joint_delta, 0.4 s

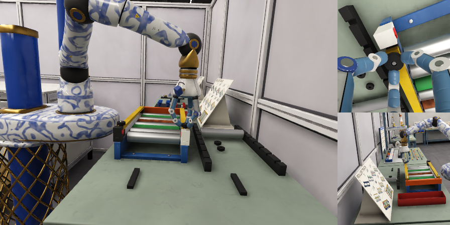R joints 64 55 70 95 -54 70 -112, 521 -169 124, 0 0 -100, -64 77 0, 23, tips 0 -19 145, 17 11 145, -17 10 146. Torso joints 579. Base. Camera 485 -837 286, -3 98 -19, 100 4 4

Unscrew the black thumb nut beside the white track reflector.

R514536544498459534225485t500511495i486489492m517491491 B500500500
